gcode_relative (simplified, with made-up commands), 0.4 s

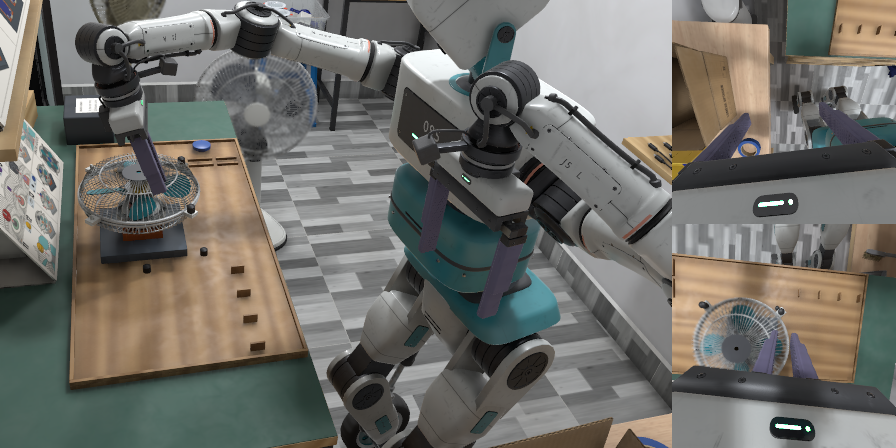R 549 -220 197, -26 7 -96, 25 97 1, 24. L 281 279 307, 0 0 -100, 0 -100 0, 128. Base. Camera 788 803 865, -42 -70 -58, -89 45 10

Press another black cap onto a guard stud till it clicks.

T1 G91 G1 X28.0 Y34.3 Z-14.0 A-0.8 B-1.9 C40.2 S23.7
